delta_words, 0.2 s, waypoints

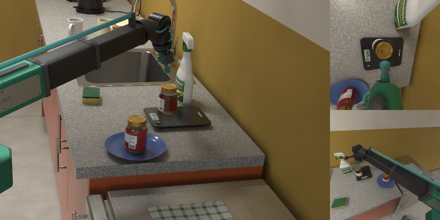R 55 651 1857, 21 95 25, 83 -31 47, 40. Camera 831, 3 40 92, 100 -7 0

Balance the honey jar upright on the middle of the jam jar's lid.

R right 4 down 11 away 6 close 40
